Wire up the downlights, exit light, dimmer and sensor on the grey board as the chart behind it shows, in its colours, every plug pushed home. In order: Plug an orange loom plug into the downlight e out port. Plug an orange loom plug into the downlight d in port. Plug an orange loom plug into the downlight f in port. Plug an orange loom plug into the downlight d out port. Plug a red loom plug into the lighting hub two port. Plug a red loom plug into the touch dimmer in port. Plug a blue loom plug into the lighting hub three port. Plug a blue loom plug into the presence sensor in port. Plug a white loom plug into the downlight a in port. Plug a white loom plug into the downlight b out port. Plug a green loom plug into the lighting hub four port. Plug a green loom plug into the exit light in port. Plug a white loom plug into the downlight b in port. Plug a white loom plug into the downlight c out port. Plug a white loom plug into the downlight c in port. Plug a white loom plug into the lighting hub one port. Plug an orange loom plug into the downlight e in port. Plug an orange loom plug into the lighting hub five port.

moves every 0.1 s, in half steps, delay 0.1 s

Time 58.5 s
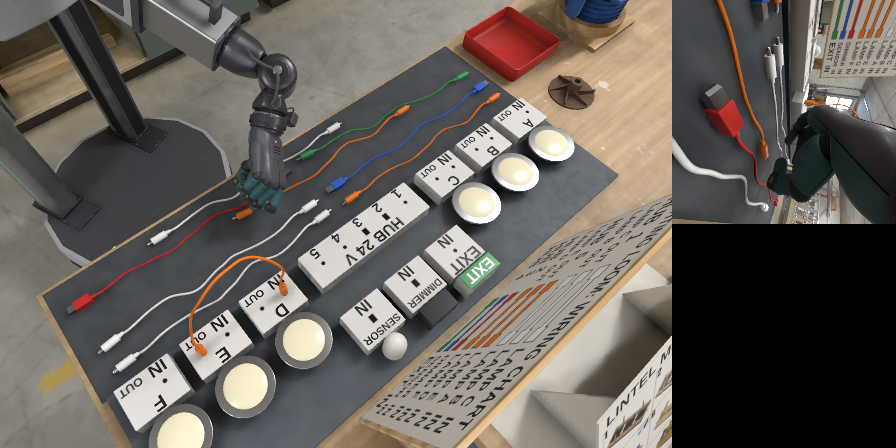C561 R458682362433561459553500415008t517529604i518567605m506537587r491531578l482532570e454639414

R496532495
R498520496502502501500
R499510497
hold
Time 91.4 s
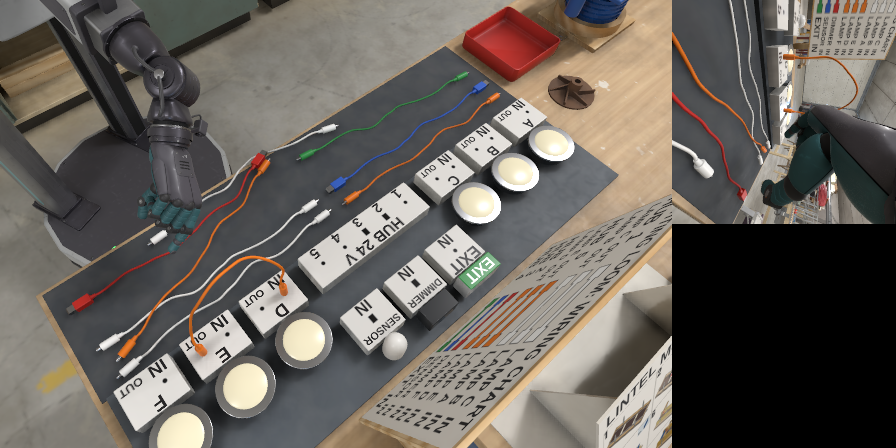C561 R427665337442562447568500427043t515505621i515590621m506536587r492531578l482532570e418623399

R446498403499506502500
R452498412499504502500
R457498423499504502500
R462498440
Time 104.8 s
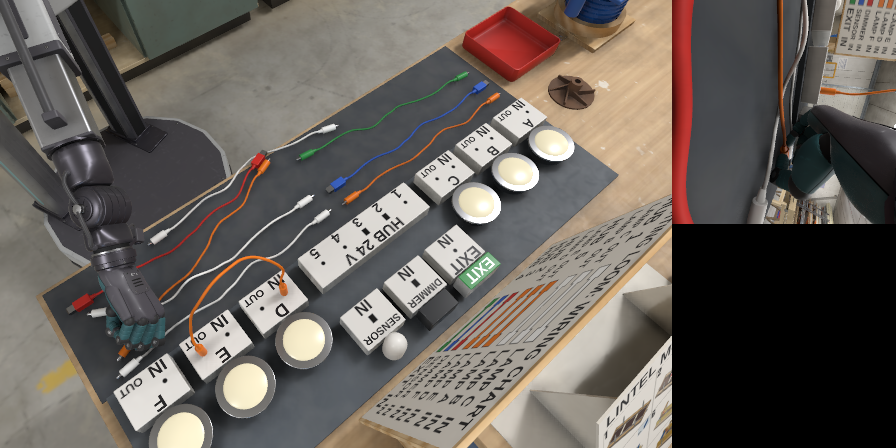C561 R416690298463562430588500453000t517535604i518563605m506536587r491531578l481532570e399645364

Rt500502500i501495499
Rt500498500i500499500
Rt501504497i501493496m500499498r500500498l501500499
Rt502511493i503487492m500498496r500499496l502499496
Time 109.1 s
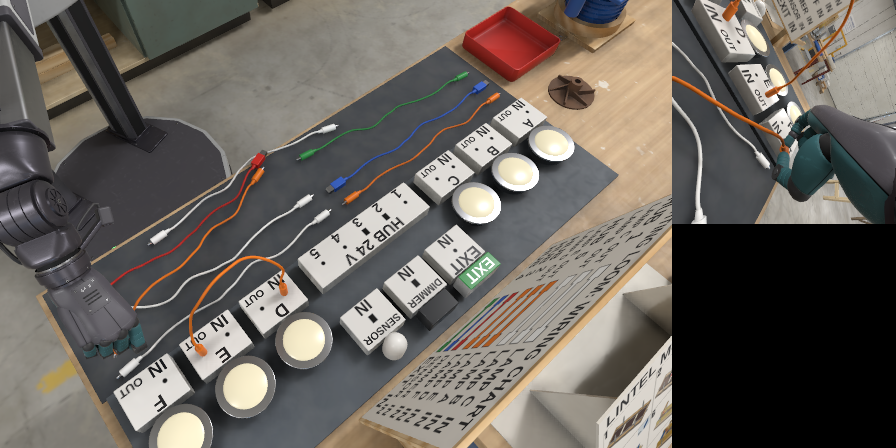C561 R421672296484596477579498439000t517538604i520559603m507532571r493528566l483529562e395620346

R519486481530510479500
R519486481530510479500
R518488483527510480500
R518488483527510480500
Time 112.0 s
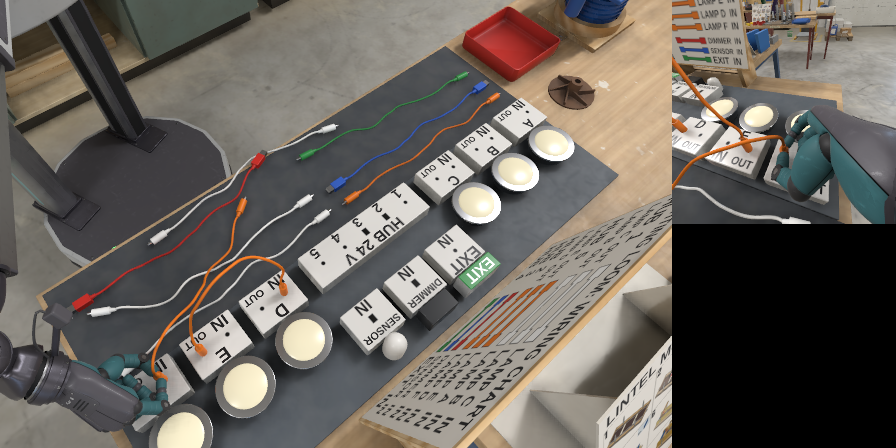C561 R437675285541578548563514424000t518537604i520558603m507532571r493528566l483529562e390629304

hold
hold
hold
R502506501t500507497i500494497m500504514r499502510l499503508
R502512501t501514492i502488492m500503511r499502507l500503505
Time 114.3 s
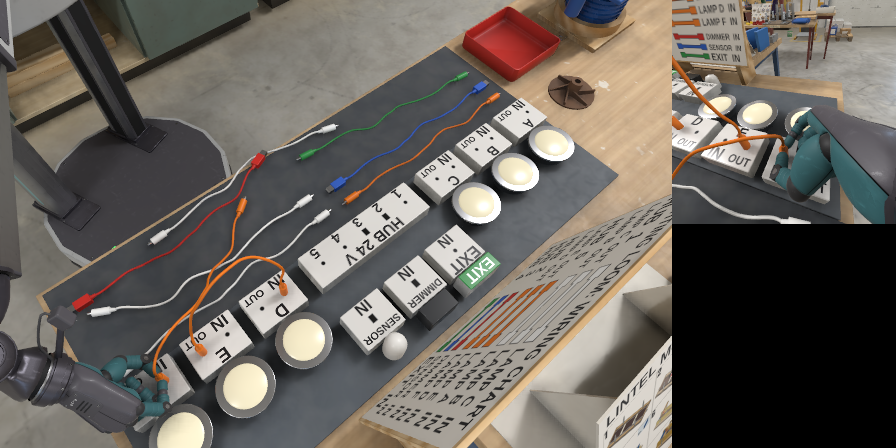C561 R437677285541578548563514424000t519536604i520558603m507533571r492529564l482530558e390631304

Rr500501500l501500500
Rt500499500i499500500l501500500
Rt500498500i500501500
Rt500494501i499505501m500500501r500500501
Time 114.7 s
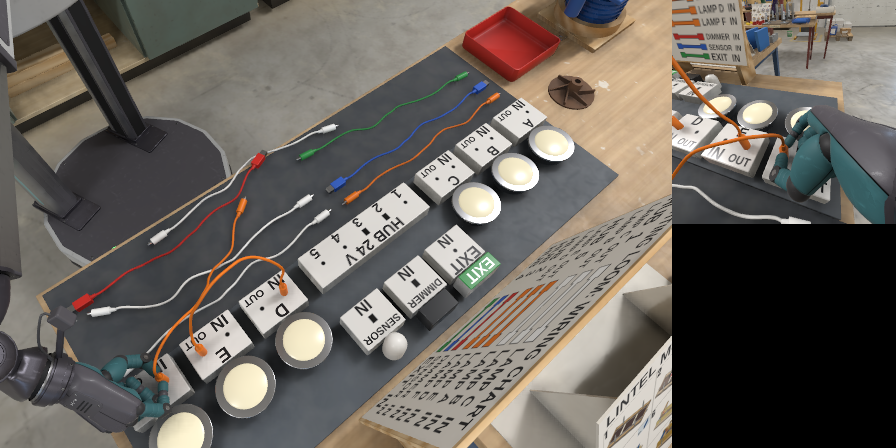C561 R437678285541578548563514424000t519535604i519560603m507533571r492529565l482530558e390631304

Rt499491500i498509502m500502505r499500503l500501506
Rt499493500m500502510r500499506l500500505
Rt499497499i499504501m500501506r499501509l500501509
R501498498t500501500i500501501m499502511r499502510l501502509
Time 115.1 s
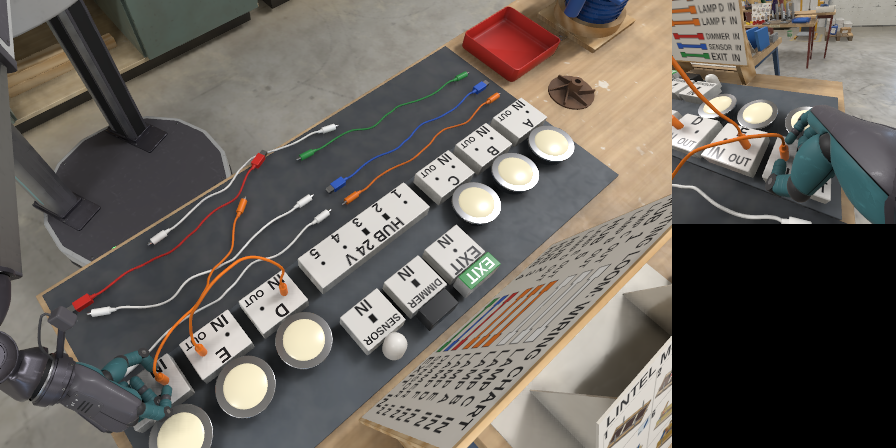C561 R437678285541578548563514424009t518527604i518568604m507534576r492529568l482531562e390632304

R494482491t500504499i501497499m499502507r499502506l501502506
R485464486t500501500i500499500m499502506r500502503l500501503
R468448494t500502499i500498499m500501502r500501500
R450440511t500505498i500495498m500499498r500499497l501500498
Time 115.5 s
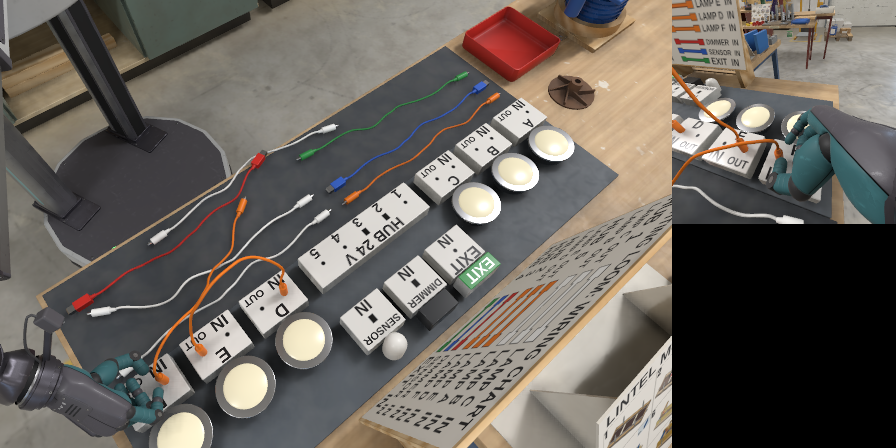C561 R435673283541578548563514424008t518528604i518567605m506536586r491531578l482532570e389628303

R441452540t500499500i500499500m500500501r500499500l501500501
R439468565t500498501i500501501r500500501
R438478579m500501502
R446482584500496500500
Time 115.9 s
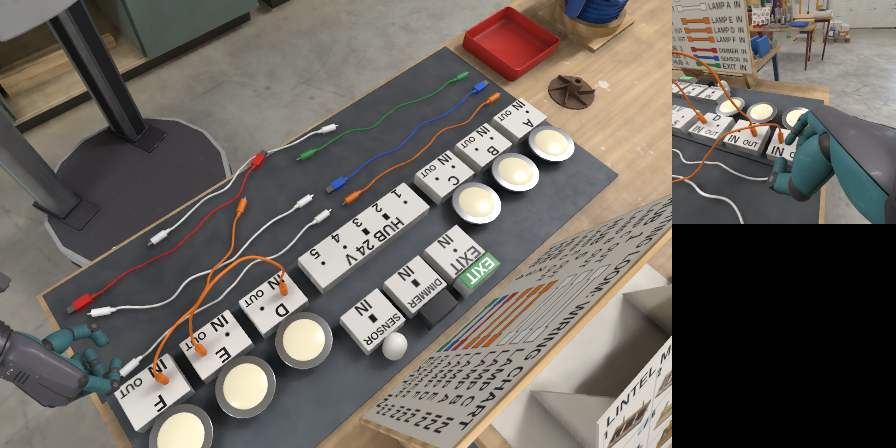C561 R422663293541578548563514423007t518529603i518566605m506536586r491531578l482532570e378619311

R474490588498490499500
R509496594497482498500r500500499
R540502592496476500500
R559506585494472498500
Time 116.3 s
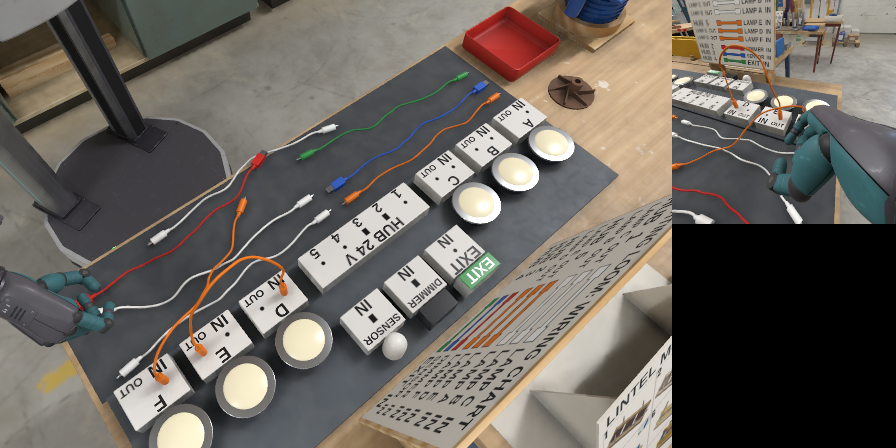C561 R417661310539578549568512427008t518528604i518567605m506536587r491531579l482532570e372617328

R566508583492470497500
R568508584492470497500
R567508581492472497500
R567508581493470496500
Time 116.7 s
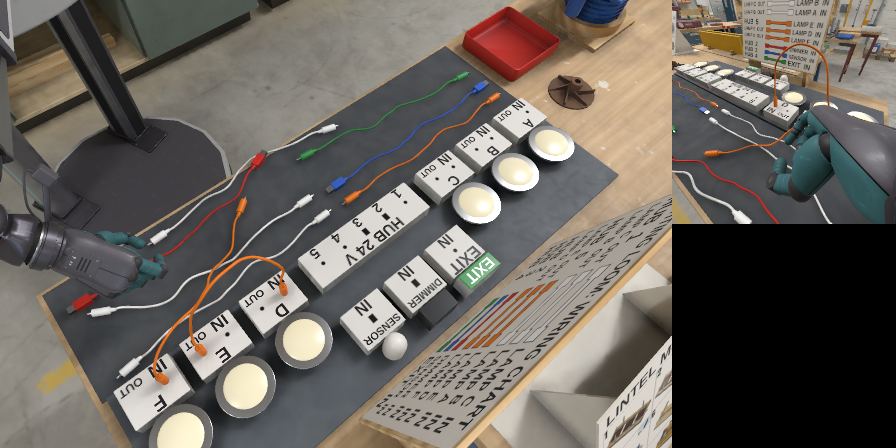C561 R430663329529581551581507442008t518528604i518567605m506536587r491531578l482532570e384618340

R566510583493470496500
R566516583492472497500
R560534577494476498500
R553550565497482498500
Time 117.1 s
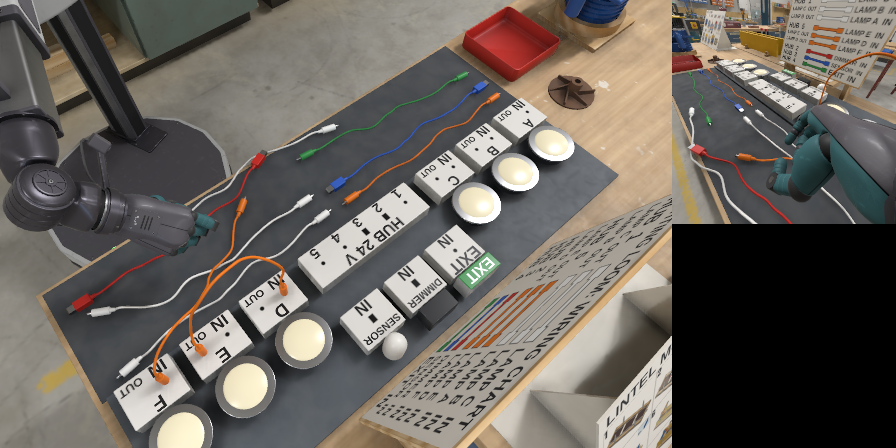C561 R445666349519584551593502463008t518528604i518567605m506536587r491531578l482532570e397620351

R541560548498490499500
R529560536498494499500
R518548524
R514534516
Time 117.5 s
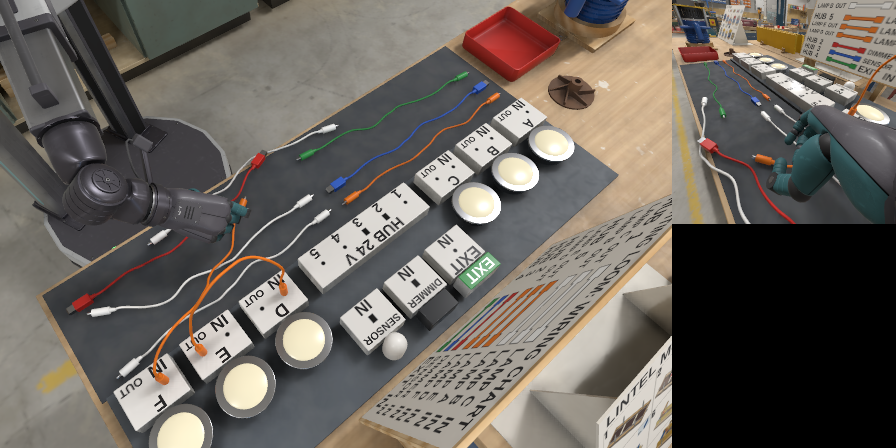C561 R453678358515585551595501470008t518528604i518567605m506536587r491531578l482532570e405629358

R509518508
R505508503
hold
hold
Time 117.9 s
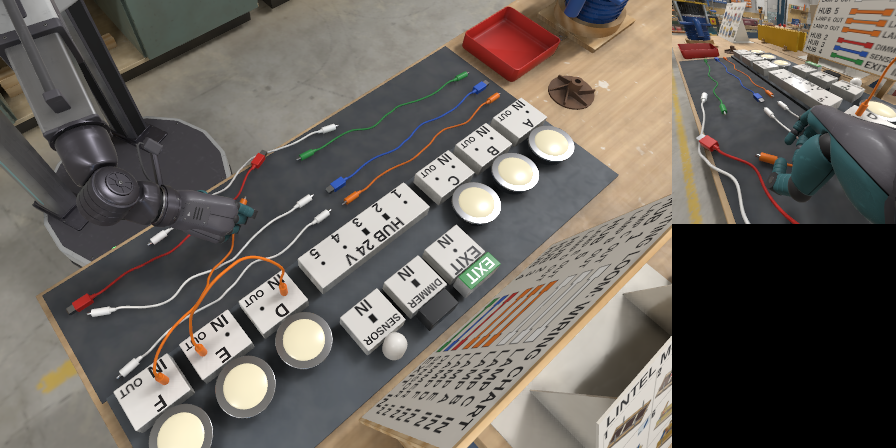C561 R454682360516585551595500470008t518528604i518567605m506536587r491531578l482532570e407633360

hold
R503510507500496500500
R506520513500492500500
R508528517500492500500
R508528517500492500500
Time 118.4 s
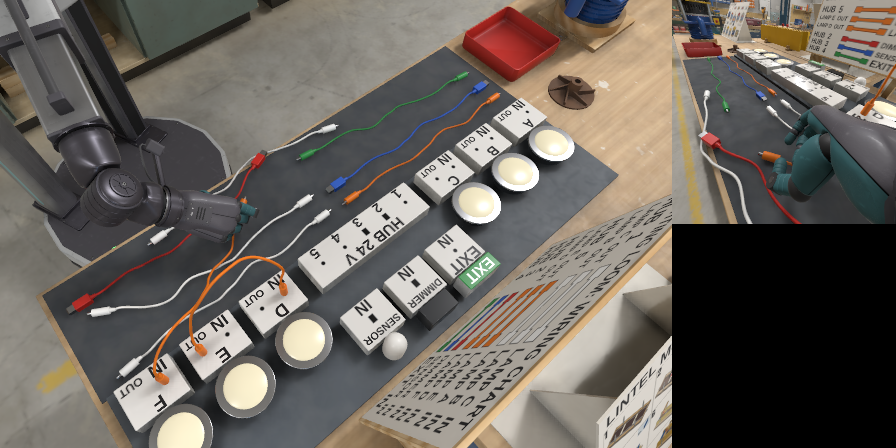C561 R455684362514585551596500473008t518528604i518567605m506536587r491531578l482532570e408635361

R505526510
R502524504
R502516501
R502508501
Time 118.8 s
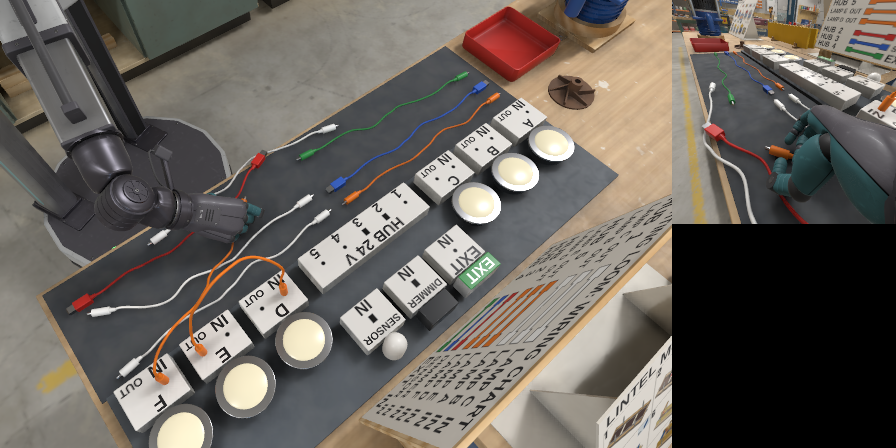C561 R455689364513585552597500476008t518528604i518567605m506536587r491531578l482532570e409640361

hold
hold
hold
R501502498
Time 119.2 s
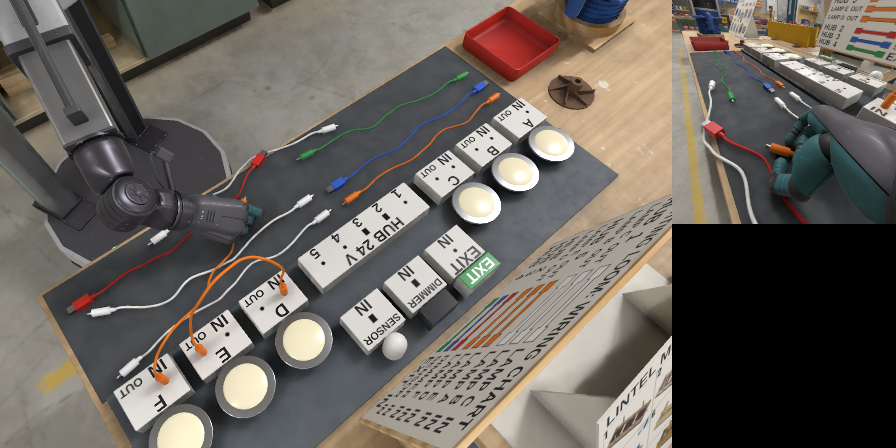C561 R456690364513585552597500476008t518528604i518567605m506536587r491531578l482532570e409641362

R500504500
R500504500t499501500
hold
hold
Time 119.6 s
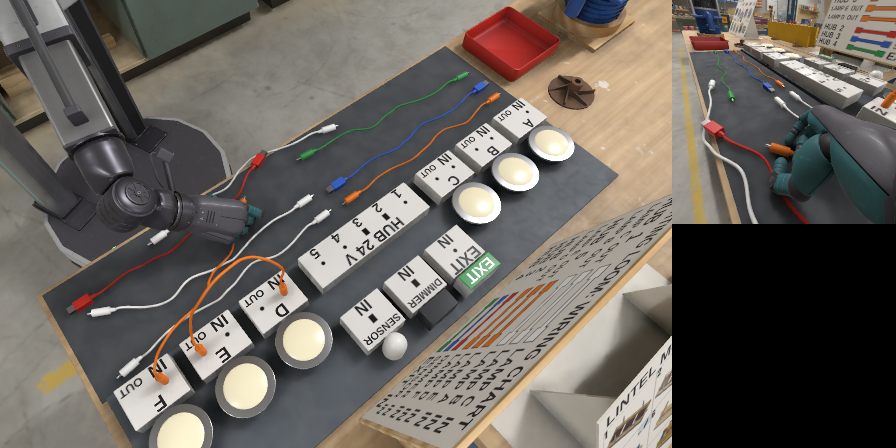C561 R455691364512585552597500476008t518529604i518567605m506536587r491531578l482532570e409641362

hold
Rt499504500i500496500
hold
Rt500505500i501495499
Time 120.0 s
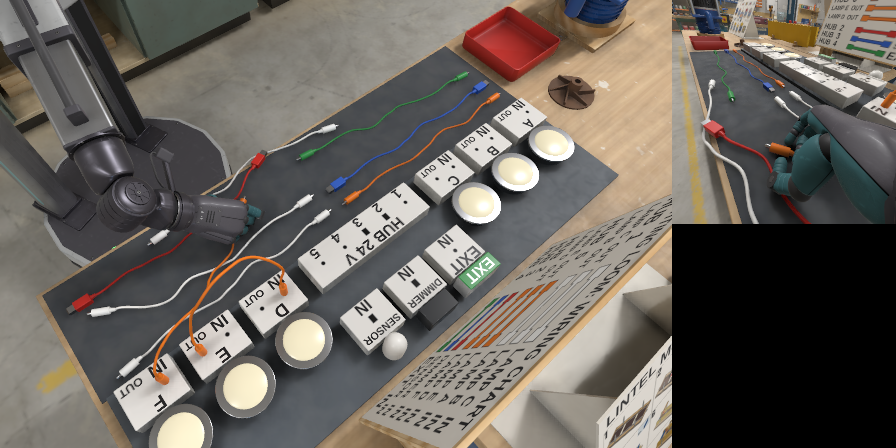C561 R455691364512585552597500476006t518530604i518565605m506536587r491531578l482532570e409641362

Ri501495499
Ri501495499
Ri500495499
Rt499503500i500495499
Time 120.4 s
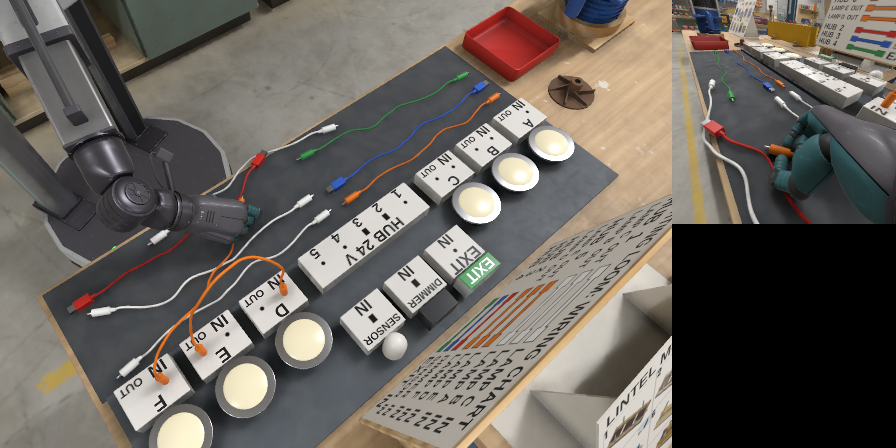C561 R455691364512585552597500476000t518533604i519559604m506536587r491531578l482532570e409641362

Rt499504500i499500500
Rt500505497i501495497m500500499r500500498l500500499
Rt501512493i503489493m500498496r500499496l501500497
Rt502517489i504483488m500498496r500499496l502499496
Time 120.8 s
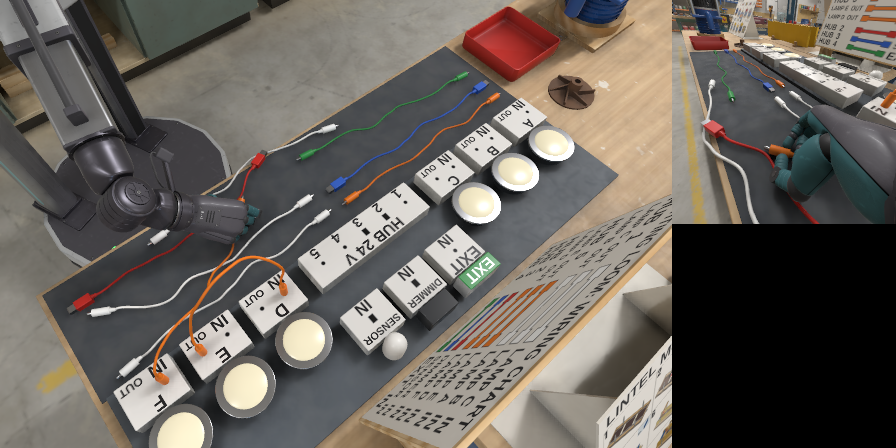C561 R455691364512585552597500476000t518535604i519557603m506536586r491531578l482532570e409641362

Rt501518489m500498496r500499496l502499496
Rm500498496r500499496l502499496
Ri503485489m500498496r500499496l501499496
Rt501518488m500499496r500499496l501499496
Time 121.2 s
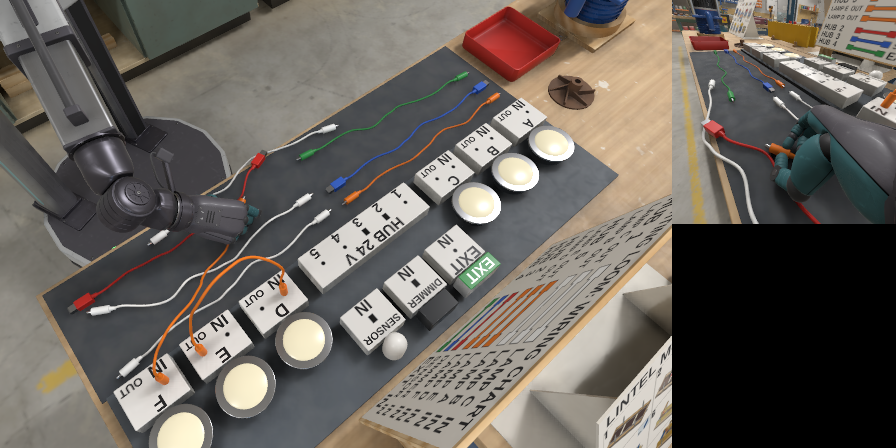C561 R455691364513585552597500476000t518535605i519555603m506533581r492530573l483530564e409641362

Rt501518487m500499496r500499496l501500497
Ri503484488m501499496r500499496l501500497
R503504499m501499496r500499496
Rm500499496r500499496l500501498
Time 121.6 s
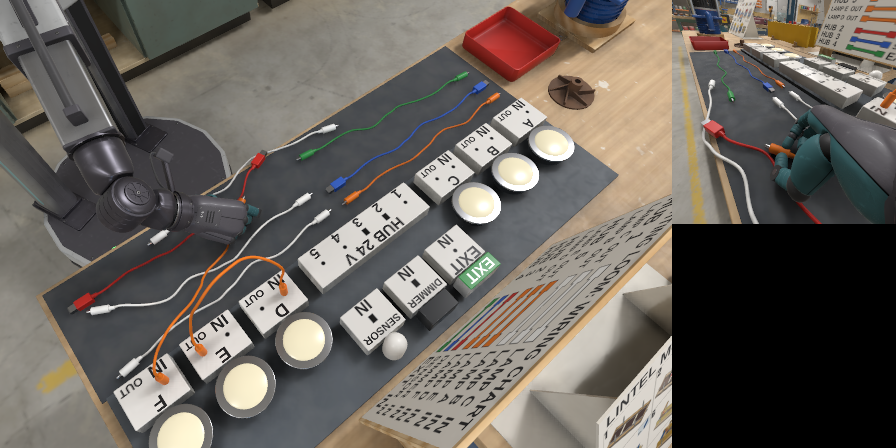C561 R455691364513585552597500476000t519536605i520556603m507532577r492529569l484530560e409641362

hold
Rt501518487m500500497r500500496l500501499
hold
Rm500501498l501499504
Rt501516489
hold
Rl501500505
hold
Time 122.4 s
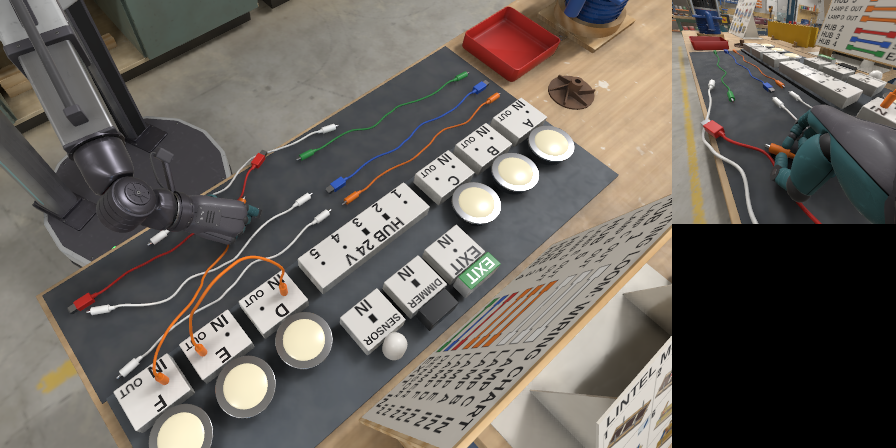C561 R455691364513585552597500476000t519536605i520556603m507532570r492528566l483530560e409641362

hold
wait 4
R503500499
R503494499
R502488501
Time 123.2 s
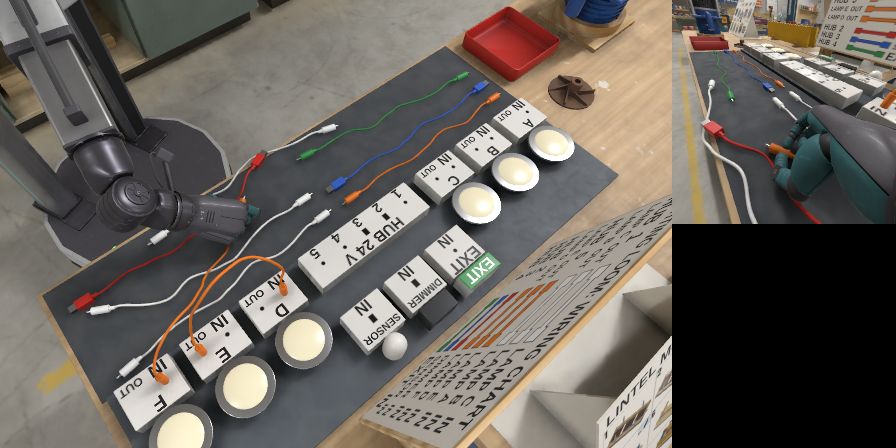C561 R455690364513585552597500476000t519536605i520556603m507532570r493528566l483529561e409641362

R500482500
R501476498496500502500
R501470498491502506500
R501458498484506511500
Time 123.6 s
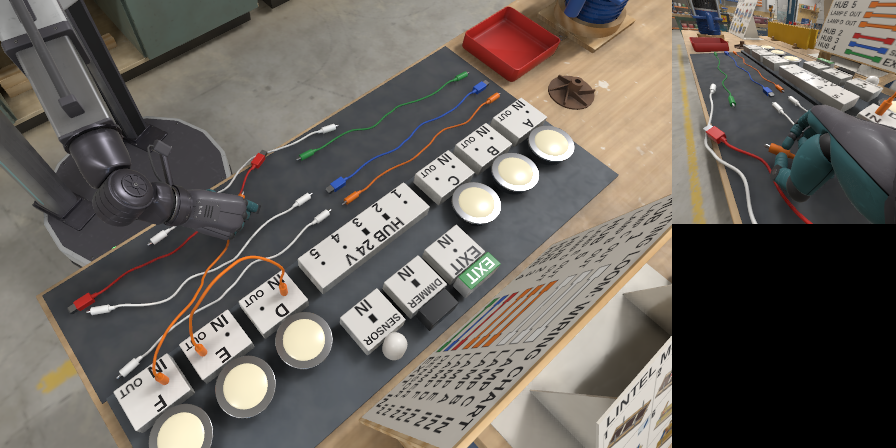C561 R455686364512586550597501476000t519536605i520555603m507532570r493528566l483529562e409637362

R499446494477508514500
R495446485473508516500
R493454474471510519500
R489464465470510521500
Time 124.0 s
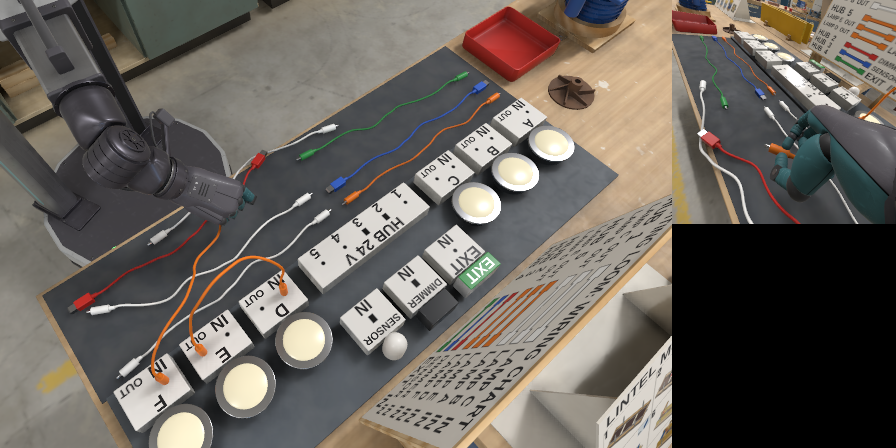C561 R454676361504594534595507470000t519536605i520555603m507532570r493528566l483529562e411624369

R486472458468510520500
R487474454468510520500
R489478455468510520500
R494480454468510520500
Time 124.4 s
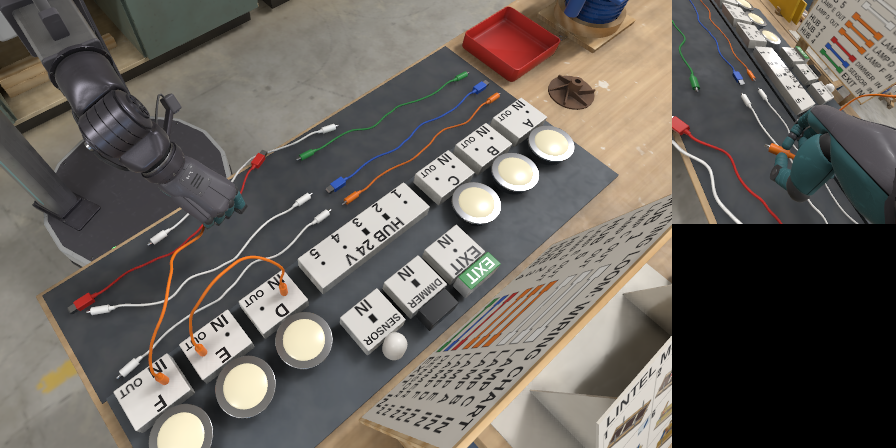C561 R451669352491599512591513460000t519536605i520555603m507532570r493528566l483529562e413614373

R502484456467512522500
R515488455467512522500
R524492456467510522500
R530496457467510522500
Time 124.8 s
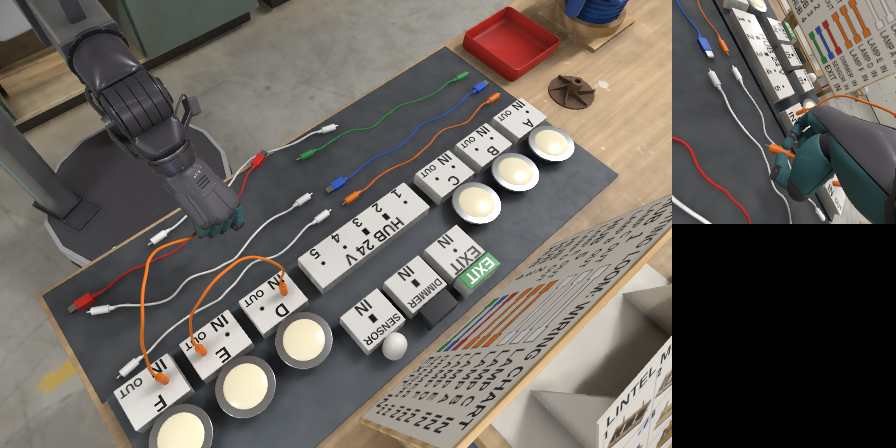C561 R451666341476597490585516449000t519536605i520555603m507532570r493528566l483529562e420609376

R533496457468510520500
R534496455468510520500
R534498455467510522500
R534498455467510522500
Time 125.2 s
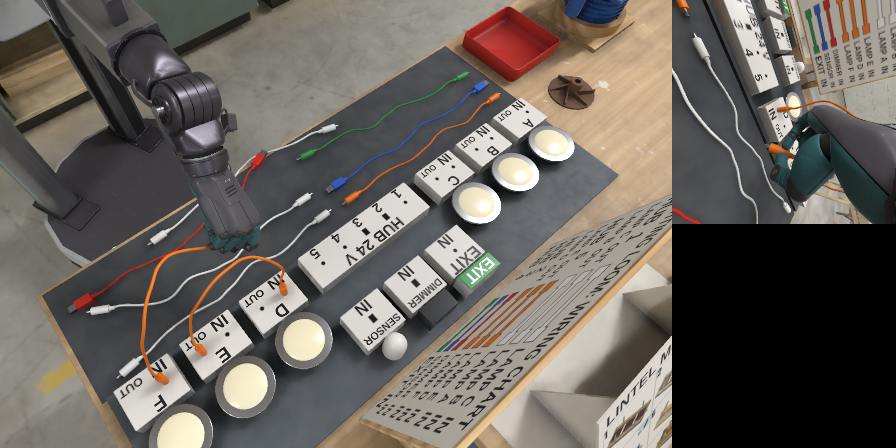C561 R457664331461587471578515439000t519536605i520555603m507532570r493528566l483529562e434611377

R531498456468510520500
R531498456468510520500
R531500456467510522500
R529506455467510522500
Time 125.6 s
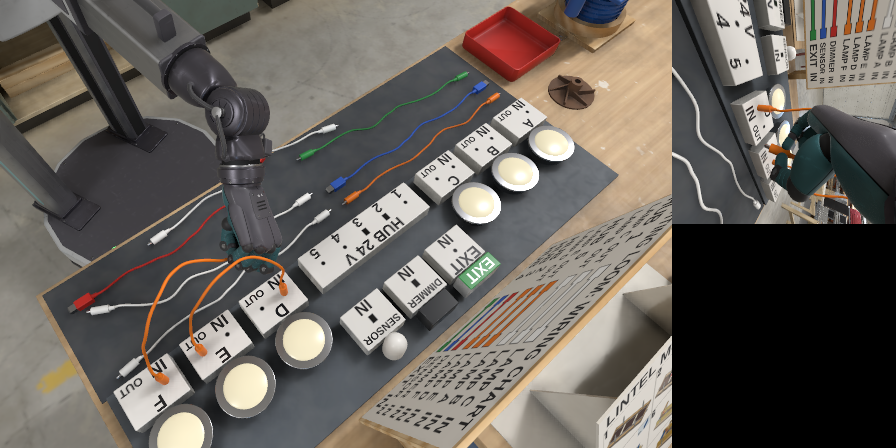C561 R463663321446572456571511431000t519536605i520555603m507532570r493528566l483529562e448616376

R528514456470510521500
R525526464475508517500
R520536472480506513500
R512536481487504509500
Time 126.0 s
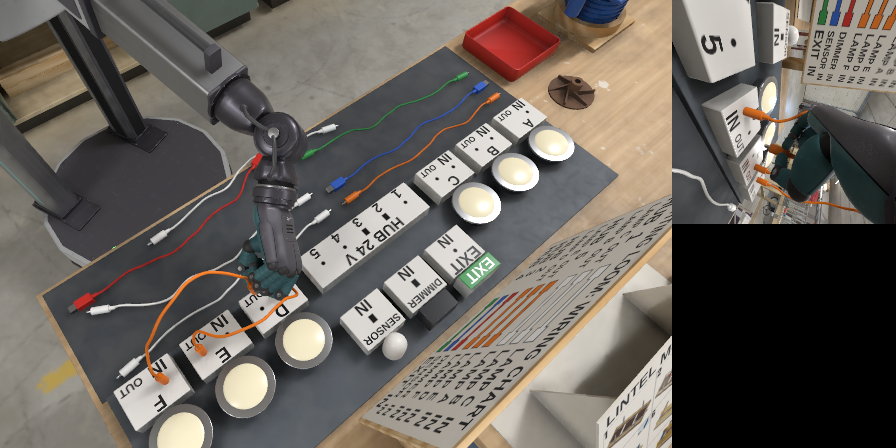C561 R468665312434554447565505424000t519536605i520555603m507532570r493528566l483529562e461626373

R508530488492502505500
R503518495
hold
R498502499
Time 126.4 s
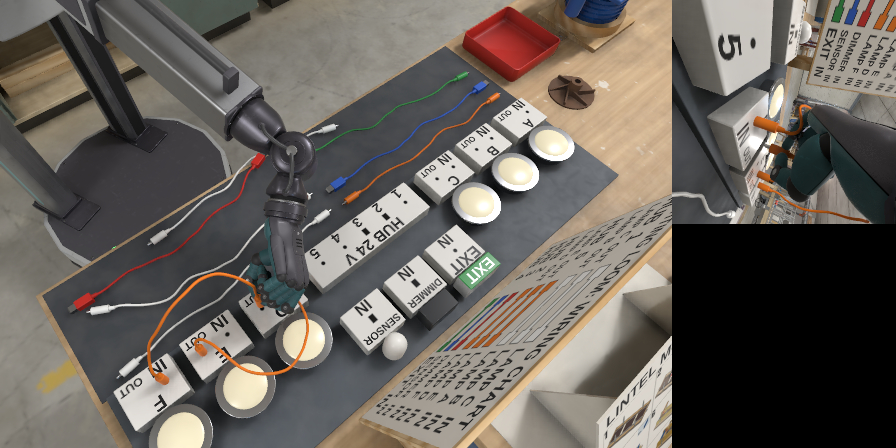C561 R469670310432549446564504423000t519536606i520555603m507532570r493528566l483529562e465635372

hold
hold
hold
hold
R503506499498502503500
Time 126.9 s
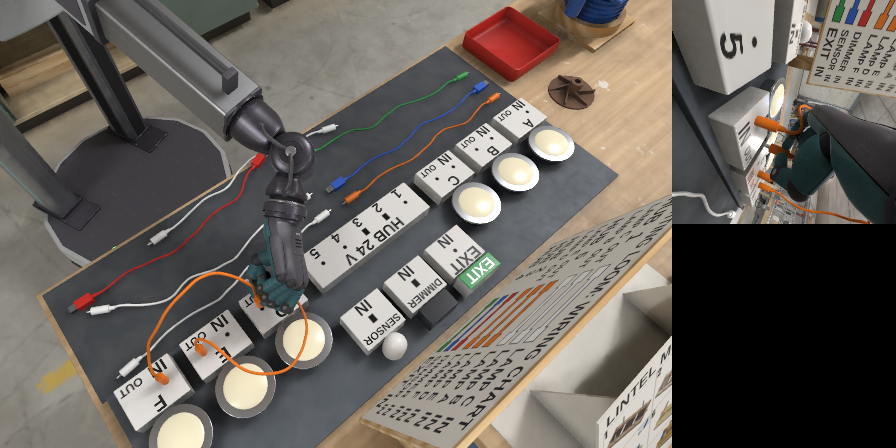C561 R469670310432549446564504423000t519536606i520555603m507532570r493528566l483529562e465635372

R503510499496502502500
R501510498496500502500
R500508500496500502500
R500506500
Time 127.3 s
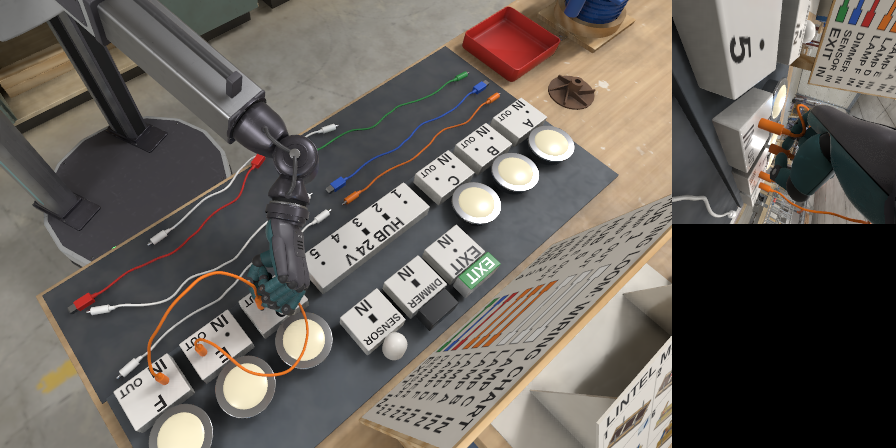C561 R469672310431547445563503423000t519536606i520555603m507532570r493528566l483529562e466637372

R500506500
R501508498
R501508498
R500508500
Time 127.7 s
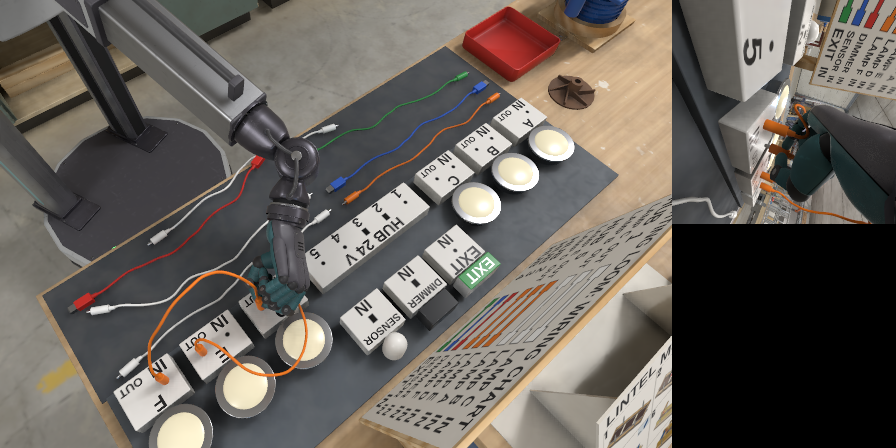C561 R469673310430546445563502422000t519536606i520555603m507532570r493528566l483529562e466639372

R501508498
R501506498
hold
hold
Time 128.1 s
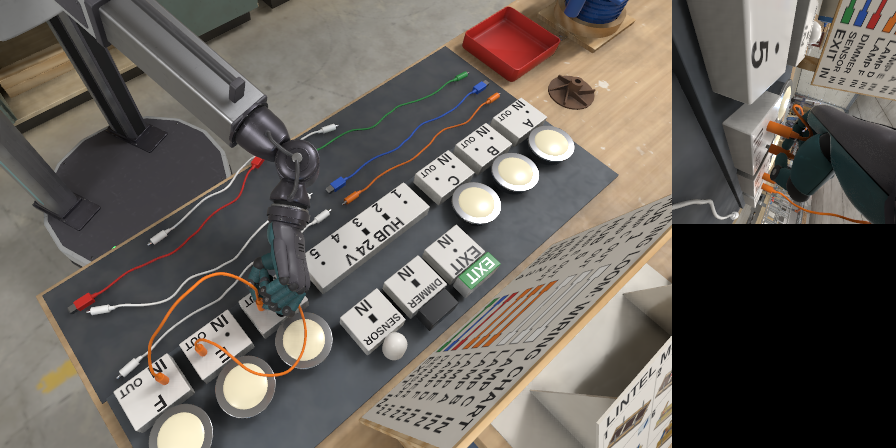C561 R469674310430546445563502422000t519536606i520555603m507532570r493528566l483529562e466640372

Rt499505496i501494496m499504516r499503511l499503509
R501508498t501513492i502490494m500503513r499502508l500502506
R501512498t501520486i503485488m500501505r499501502l501502501
R499512497t503522484i505482486m500499496r500499496l502500496
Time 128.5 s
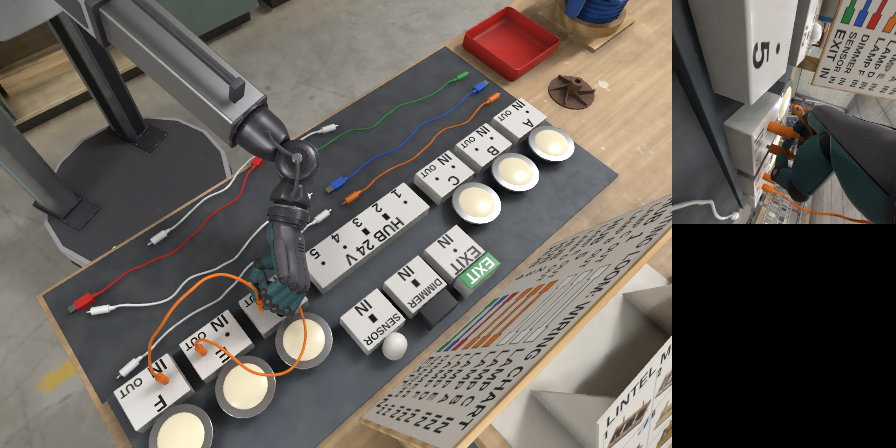C561 R469674310431546445563502422000t517536605i519556603m506534582r492530574l482531568e466640372

R499512497i504482486r500499496
R499514497m500499496r500499496l501500496
R499516497m500499496r500499496l501500496
Rm500499496r500499496l501500496
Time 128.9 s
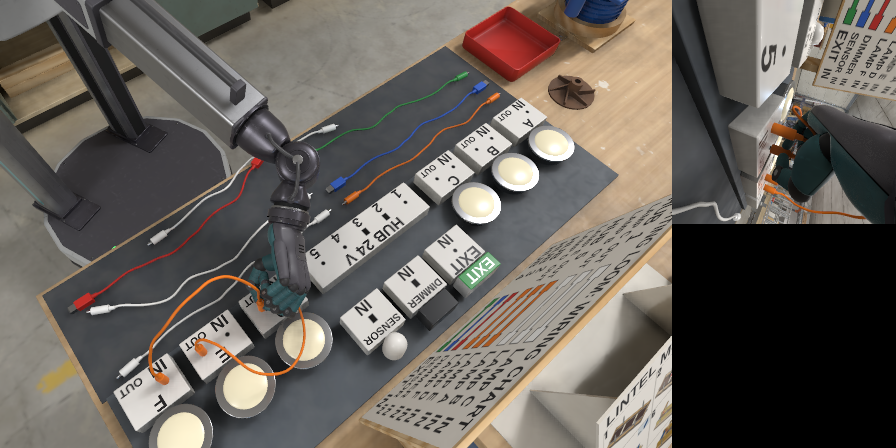C561 R469675311431546445563502422000t517536605i519556603m507534578r492529571l482531564e466641372

R499512497m500499496r500499496l501500496
R499514497m500499496r500500496
hold
Rm500500497
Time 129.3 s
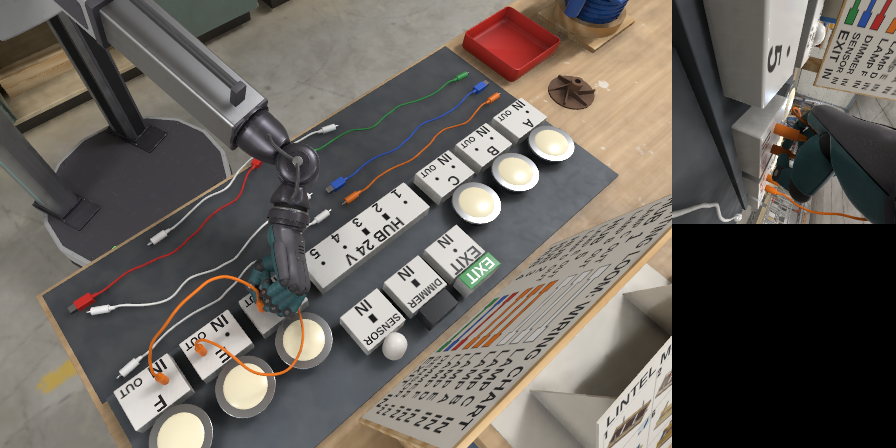C561 R469676311431546445563502422000t516536605i519556604m507532572r492528565l483531557e466642372

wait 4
R501502498t504519487i504484488m500500501l500500501
Rt503509494i501494495m500502505r499501505l500500502
R499502497t501497498i499507500m500503513r499501506l500500508
Rt501492500i498512502m500502510r499503512l500501512
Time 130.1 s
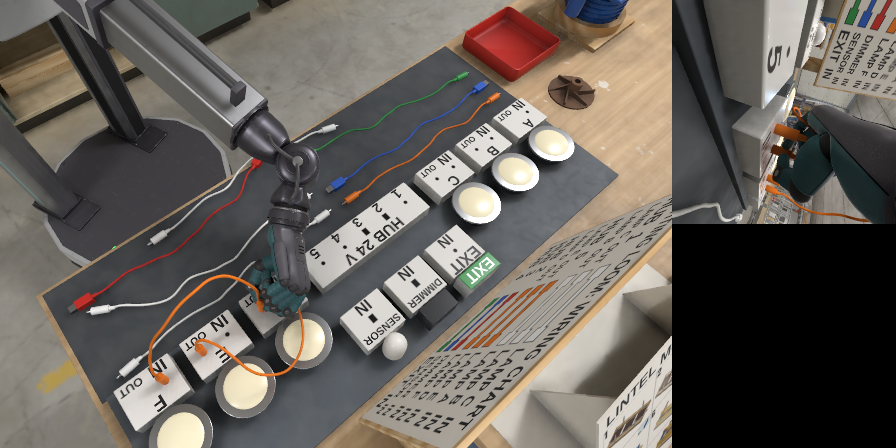C561 R469676311431546445563502422000t516536605i519556604m507533571r492529566l482531558e466641373

Rt501491501i498513503
Rt501492502i499509502m500501503
Rt501497499i500502500m499501503
Rm499501503l500501502
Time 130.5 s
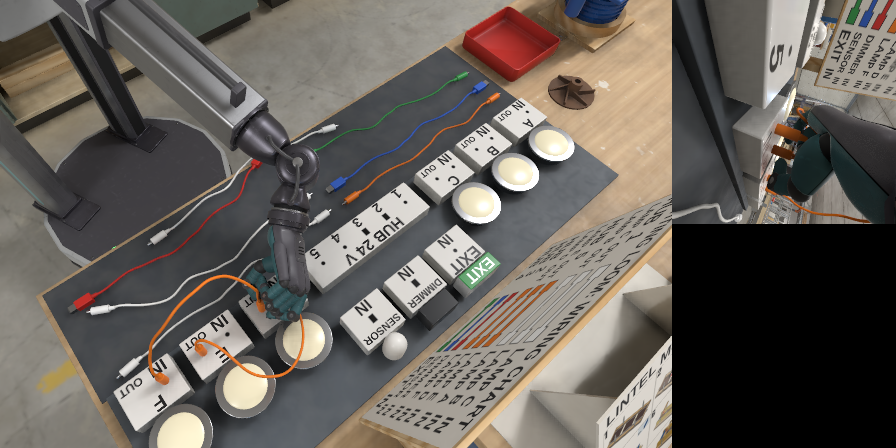C561 R469676310430546445563502422010t517527605i517569605m507535582r491532578l482531569e466642372

Rt500501499m500501503
Ri500499500
Rm500501502
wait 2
R509488508
R520472520
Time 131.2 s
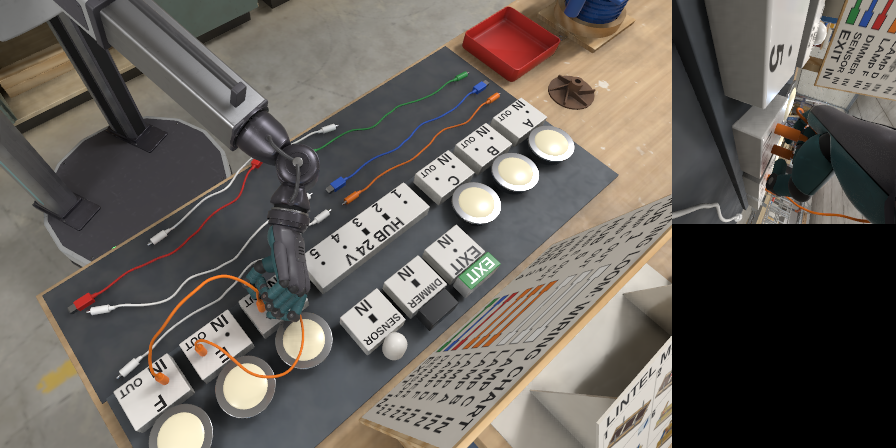C561 R469676310430546445563502422010t518527604i518569605m506536586r491532578l482532570e466642372

R523460534
R516452549
R490456560
R467464567
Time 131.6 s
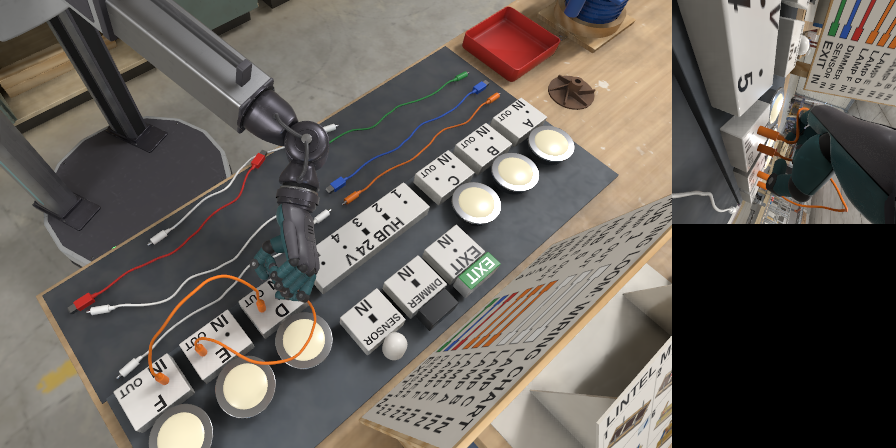C561 R473669317431546445563502422010t518527604i518569605m506536586r491532578l482532570e469635379

R451472569
R449476565
R452480557
R457484548
